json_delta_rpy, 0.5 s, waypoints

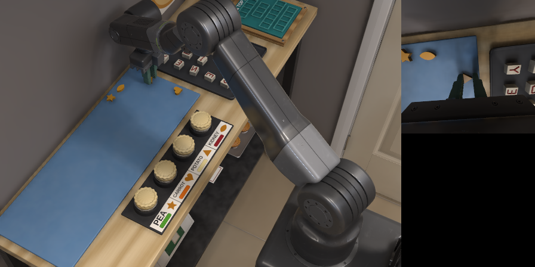R 683 -261 23, 0 0 -100, -4 -100 0, 19. Base. Camera 13 663 1226, 29 -54 -79, -88 -48 0

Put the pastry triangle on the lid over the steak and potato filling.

{"arm": {"position": {"x": -6.6, "y": 5.1, "z": 36.2}, "rotation": {"roll": 0.0, "pitch": 0.0, "yaw": -1.0}, "grip": 0.16}}
